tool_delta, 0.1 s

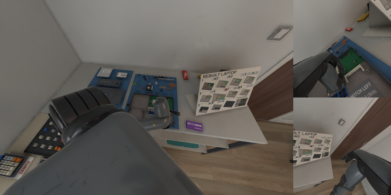R 555 232 109, 0 100 0, 74 0 68, 96, tips 17 -13 122, 29 106 123, 6 107 125, -18 107 121. L 105 602 338, 1 100 4, -16 4 -99, 0, tips 17 -39 107, 24 -50 108, 6 -44 69, -13 -41 62. Base. Head 48 55. Camera 661, 0 82 58, 100 0 0

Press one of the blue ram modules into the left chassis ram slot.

R500500500 L521536508498500478501t501499499i500502499m500500501r500500500 E500500
